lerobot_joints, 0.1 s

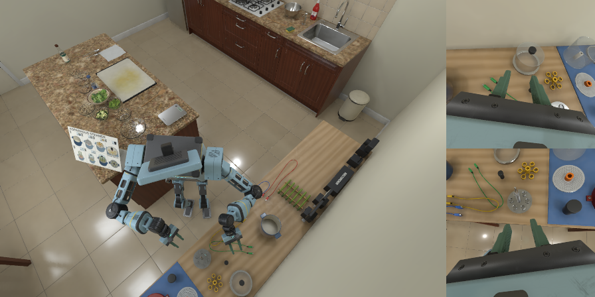R joints 91 19 -72 104 -115 71 18, 488 63 196, 27 51 -81, 89 -46 1, 40. L joints 41 53 -15 126 -159 94 57, 506 418 199, 67 35 -66, 46 -89 1, 41. Torso joints 466. Base. Camera 674 374 1643, -52 -5 -85, -8 100 -2
{"right_j1.pos": 90.6, "right_j2.pos": 19.1, "right_j3.pos": -72.1, "right_j4.pos": 103.7, "right_j5.pos": -115.3, "right_j6.pos": 71.0, "right_j7.pos": 17.7, "right_grip.pos": 36, "left_j1.pos": 40.6, "left_j2.pos": 53.2, "left_j3.pos": -15.5, "left_j4.pos": 126.5, "left_j5.pos": -158.8, "left_j6.pos": 94.3, "left_j7.pos": 57.4, "left_grip.pos": 37, "t1.pos": 466.2, "forward.pos": 0.0, "left.pos": 0.0, "turn_left.pos": 0.0}

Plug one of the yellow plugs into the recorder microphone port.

{"right_j1.pos": 90.5, "right_j2.pos": 19.1, "right_j3.pos": -72.1, "right_j4.pos": 103.7, "right_j5.pos": -115.4, "right_j6.pos": 71.0, "right_j7.pos": 17.8, "right_grip.pos": 36, "left_j1.pos": 40.6, "left_j2.pos": 53.2, "left_j3.pos": -15.4, "left_j4.pos": 126.5, "left_j5.pos": -158.8, "left_j6.pos": 94.3, "left_j7.pos": 57.4, "left_grip.pos": 37, "t1.pos": 466.2, "forward.pos": 7.1, "left.pos": -9.8, "turn_left.pos": 4.6}
